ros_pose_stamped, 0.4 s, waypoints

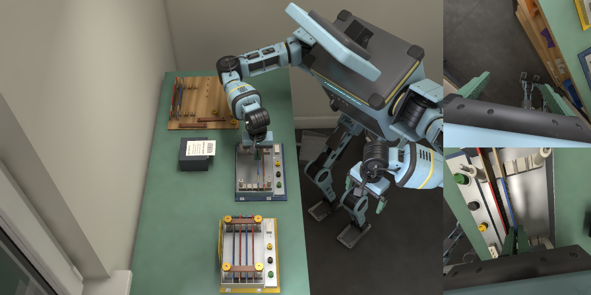R 483 -121 67, 0 -1 -100, 74 -67 1, 5. L 429 317 201, -1 -1 -100, 0 -100 1, 110. Base. Camera 1243 713 1445, -38 -53 -76, -76 64 -7
right_pose: {position: {x: 0.4834, y: -0.1205, z: 0.0669}, orientation: {x: 0.913, y: 0.408, z: -0.001, w: 0.004}}
right_gripper: {position: 0.0050}
left_pose: {position: {x: 0.4292, y: 0.3165, z: 0.2014}, orientation: {x: 1.000, y: 0.001, z: -0.003, w: 0.003}}
left_gripper: {position: 0.1100}
base: {forward: 0.0000, left: 0.0000, turn_left: 0.000}

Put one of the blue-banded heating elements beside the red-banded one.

right_pose: {position: {x: 0.4838, y: -0.1204, z: 0.0570}, orientation: {x: 0.913, y: 0.408, z: -0.001, w: 0.004}}
right_gripper: {position: 0.0000}
left_pose: {position: {x: 0.4295, y: 0.3167, z: 0.2015}, orientation: {x: 1.000, y: 0.001, z: -0.003, w: 0.003}}
base: {forward: 0.0000, left: 0.0001, turn_left: 0.000}
